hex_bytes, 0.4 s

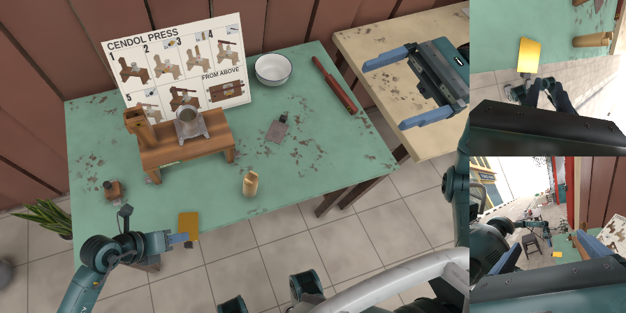R 249 369 300, -94 14 -30, -30 -4 95, 110. L -147 745 140, 57 77 29, 80 -60 1, 27. Base. Camera 848, 0 89 45, 100 0 0

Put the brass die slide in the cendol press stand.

8008008008008008000007D981283E639950532B4C800800800
